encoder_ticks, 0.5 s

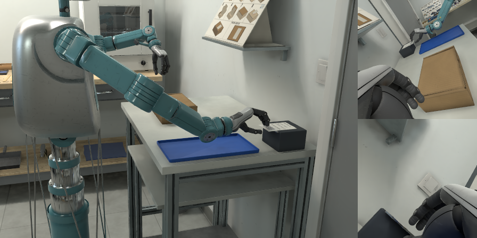R joints 60 54 -91 70 -67 -44 152, 661 -416 1001, 85 -5 -53, 53 -3 85, 20, tips 15 29 124, 21 62 126, 4 65 125. L joints 63 53 -45 81 107 -80 -44, 500 270 1083, -10 -20 -98, -39 91 -14, 31, tips 15 -24 125, 21 -69 125, 4 -70 126. Torso joints 383. Base. Camera -84 -1526 1442, 34 89 -30, 93 -35 1
2736,2662,1015,2844,1288,1552,3780,20,15,29,124,21,62,126,4,65,125,2760,2649,1533,2972,3269,1142,1544,31,15,-24,125,21,-69,125,4,-70,126,383,0,0,2048

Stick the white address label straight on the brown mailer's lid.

2744,2631,1019,2789,1271,1572,3805,3,15,37,124,21,51,125,4,55,125,2760,2649,1533,2971,3269,1142,1544,30,16,-24,125,21,-69,126,4,-69,125,383,0,0,2048
